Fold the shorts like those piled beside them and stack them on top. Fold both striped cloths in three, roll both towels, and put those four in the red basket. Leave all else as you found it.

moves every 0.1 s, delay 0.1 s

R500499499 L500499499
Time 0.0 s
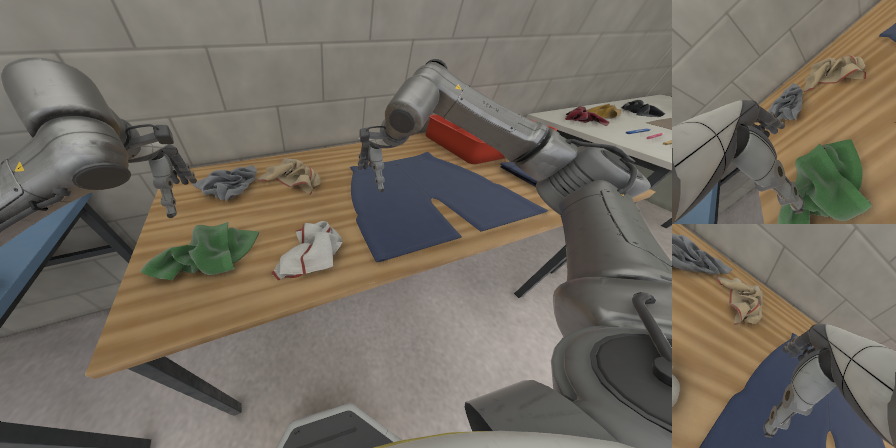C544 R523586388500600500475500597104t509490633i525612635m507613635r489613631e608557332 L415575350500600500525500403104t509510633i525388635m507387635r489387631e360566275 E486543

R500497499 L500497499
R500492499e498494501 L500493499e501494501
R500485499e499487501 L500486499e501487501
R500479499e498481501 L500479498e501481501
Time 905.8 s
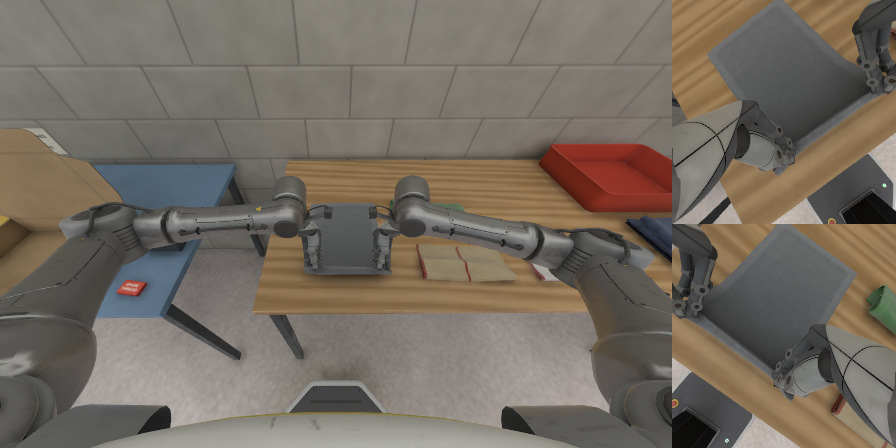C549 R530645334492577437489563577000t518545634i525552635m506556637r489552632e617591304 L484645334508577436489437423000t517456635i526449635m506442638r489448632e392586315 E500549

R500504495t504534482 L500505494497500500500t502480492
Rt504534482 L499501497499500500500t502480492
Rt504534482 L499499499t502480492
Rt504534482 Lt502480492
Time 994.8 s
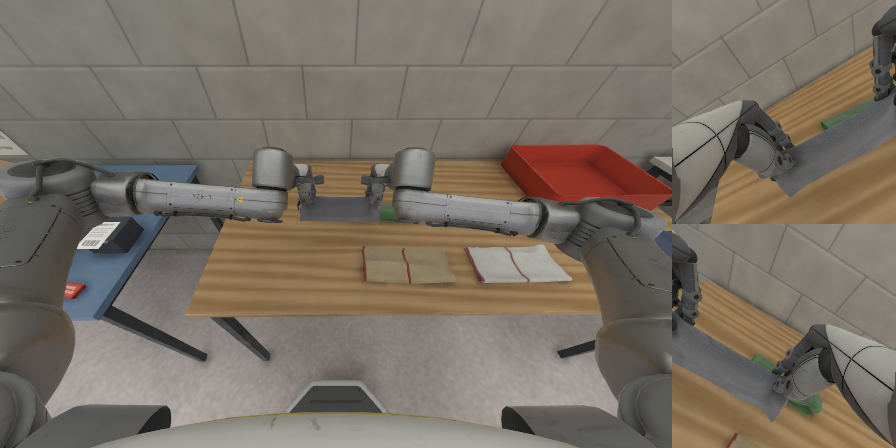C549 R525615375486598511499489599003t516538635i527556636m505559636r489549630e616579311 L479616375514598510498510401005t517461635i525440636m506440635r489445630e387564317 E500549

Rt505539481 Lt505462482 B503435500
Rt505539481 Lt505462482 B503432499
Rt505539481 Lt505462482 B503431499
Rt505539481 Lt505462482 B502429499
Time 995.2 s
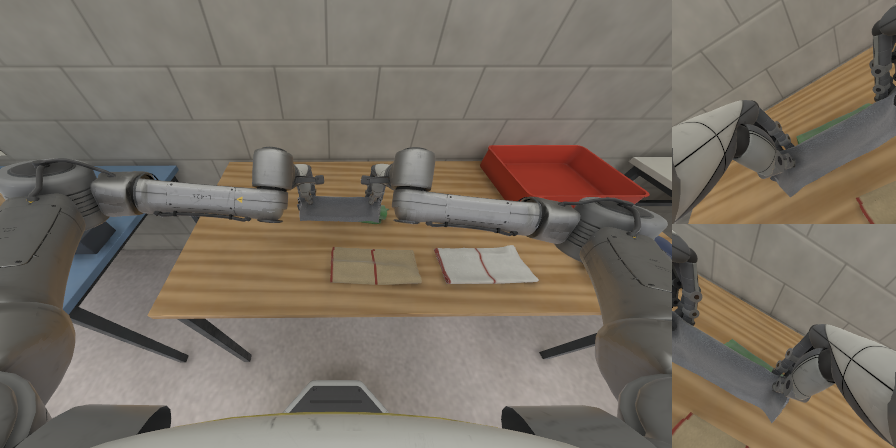C549 R525615375486598511499489599003t516538635i527556636m505559636r489549630e616579311 L479616375514598510498510401005t517461635i525440636m506440635r489445630e387564317 E500549

Rt505539481 Lt505462482 B503427500
Rt505539481 Lt505462482 B503425500
Rt505539481 Lt505462482 B503424500
Rt505539481 Lt505462482 B503423499
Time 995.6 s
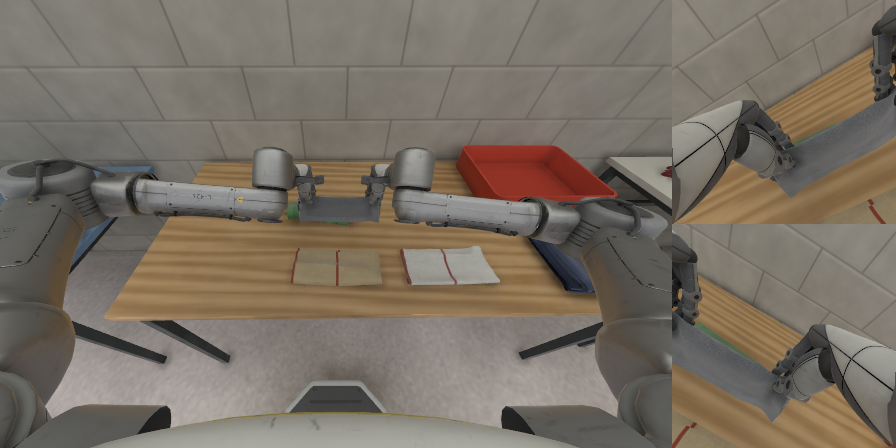C549 R525615375486598511499489599003t516538635i527556636m505559636r489549630e616579311 L479616375514598510498510401005t517461635i525440636m506440635r489445630e386564317 E500549

Rt505539481 Lt505462482 B503421499
Rt505539481 Lt505462482 B503421500
Rt505539481 Lt505462482 B503420500
Rt505539481 Lt505462482 B503420500
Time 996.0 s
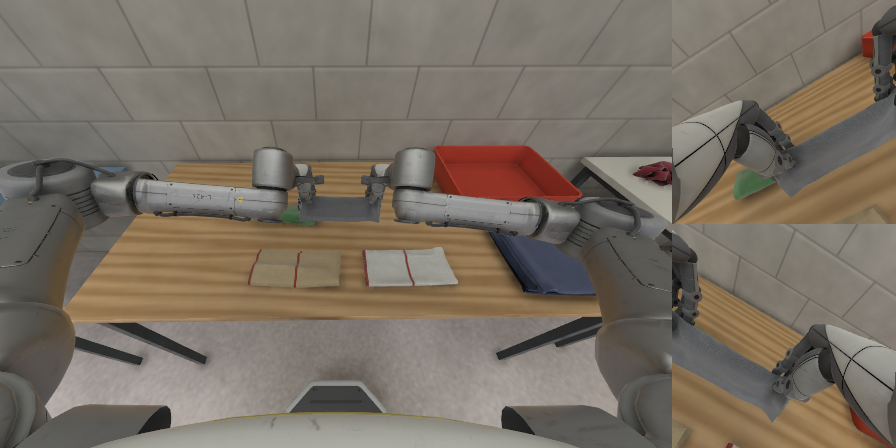C549 R525615375486598511499489599003t516538635i527556636m505559636r489549630e616579311 L479616375514599510498510401005t517461635i525440636m506440635r489445630e386564317 E500549

Rt505539481 Lt505462482 B503419499
Rt505539481 Lt505462482 B503419499
Rt505539481 Lt505462482 B504421499
Rt505539481 Lt505462482 B504421500
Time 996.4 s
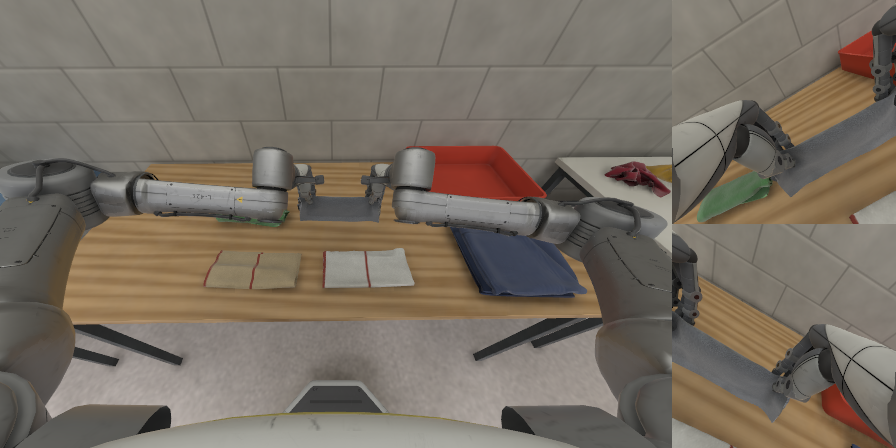C549 R525615375486598511499489599003t516538635i527556636m505559636r489549630e615579311 L479616375514599510498510401005t517461635i525440636m506440635r489445630e386564317 E500549

Rt505539481 Lt505462482 B503422500
Rt505539481 Lt505462482 B503423500
Rt505539481 Lt505462482 B503424500
Rt505539481 Lt505462482 B503426499
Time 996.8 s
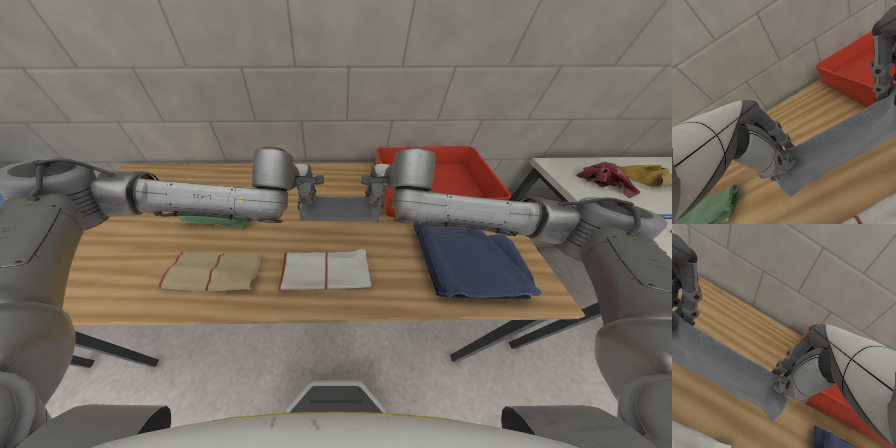C549 R525615375486598511499489599003t516538635i527556636m505559636r489549630e616579311 L479616375514599510498510401005t517461635i525440636m506440635r489445630e386564317 E500549

Rt505539481 Lt505462482 B502427499
Rt505539481 Lt505462482 B503429499
Rt505539481 Lt505462482 B503431500
R500499499t505539481 Lt505462482 B503434500
